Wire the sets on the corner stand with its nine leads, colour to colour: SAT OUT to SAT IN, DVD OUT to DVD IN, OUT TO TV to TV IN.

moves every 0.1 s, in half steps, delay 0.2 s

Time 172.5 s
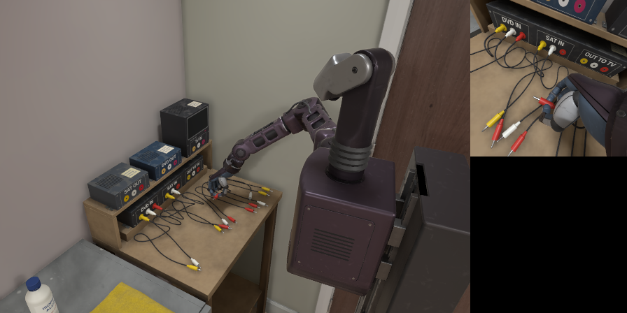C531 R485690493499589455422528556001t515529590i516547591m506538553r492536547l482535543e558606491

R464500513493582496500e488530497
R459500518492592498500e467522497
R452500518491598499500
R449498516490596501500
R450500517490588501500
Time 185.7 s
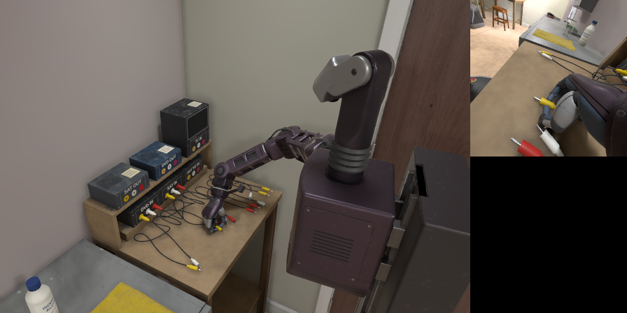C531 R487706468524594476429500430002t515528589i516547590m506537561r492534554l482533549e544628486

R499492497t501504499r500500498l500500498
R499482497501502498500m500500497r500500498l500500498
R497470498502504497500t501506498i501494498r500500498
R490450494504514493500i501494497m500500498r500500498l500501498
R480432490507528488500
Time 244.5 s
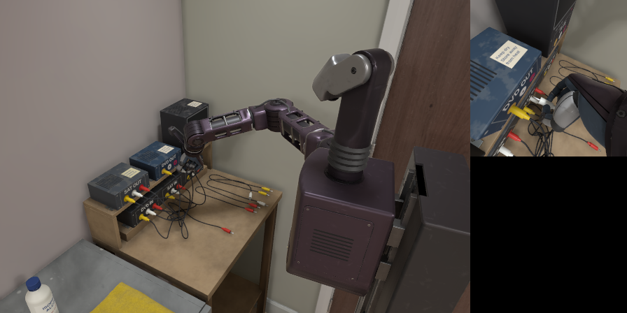C531 R453666496447584485543541581001t515529590i516546591m505538552r491536547l482535543e533606487

hold
Ri501494497
Rt501506497
hold
hold
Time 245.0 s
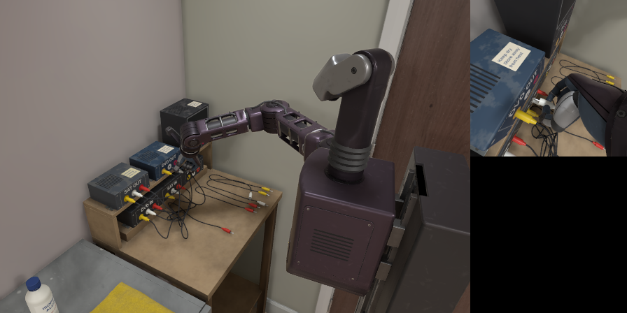C531 R451666497447584487545541580001t515528590i516547592m505538552r491536547l482535543e530606486

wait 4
R502498497
hold
hold
R501498498
hold
R500498500499502497500
R497496501497504493500
R493496500494508490500e477488491
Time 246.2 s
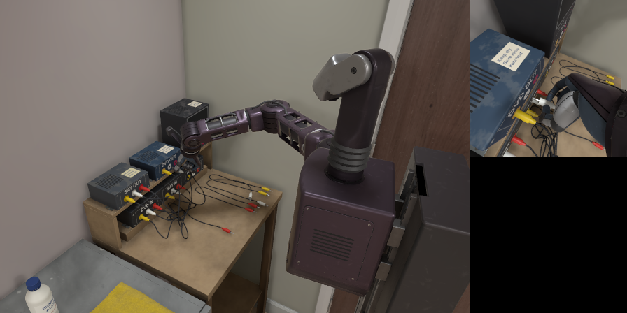C531 R451666497447584487545541580001t515528590i516547592m505538552r491536547l482535543e530606486

R493496500493510489500
R490496501494510490500e470486487
R492496502e480486490
R493498503e487492495
R495500501e490496497
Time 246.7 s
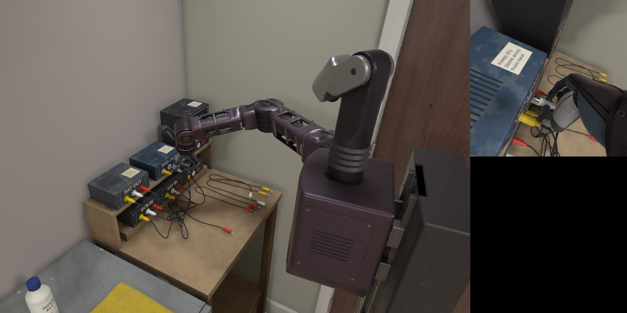C531 R450666498453587486553541574001t515528590i516547592m505538552r491536547l482535543e524604484

Rt502506498i500493495e497496498
Rt503507497i501492494
Rt503508497i502491494
Rt503510496i502490494
Rt502511495i500489493
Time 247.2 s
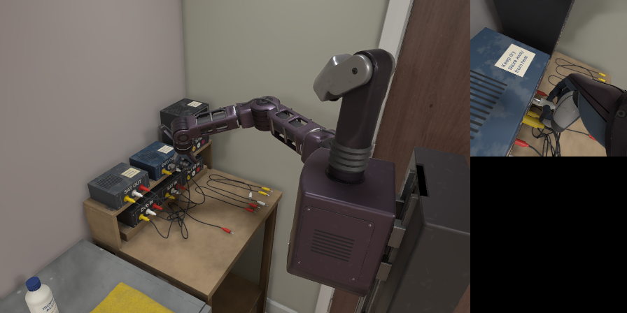C531 R449666499453587486554540574001t515528590i516547592m505538552r491536547l482535543e522603483

Rt503513494i499488492
R498498499t504513493
hold
Rt503513494
hold
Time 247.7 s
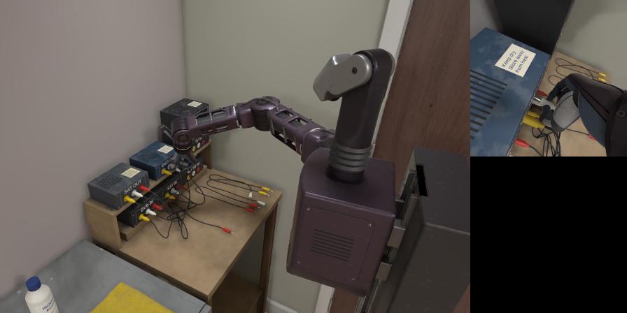C531 R449666499453587486554540574001t515528590i516546591m505538552r491536547l482535543e522603483

hold
hold
hold
R503500495
R510500492e509488505
R510498492t501511495i502490494
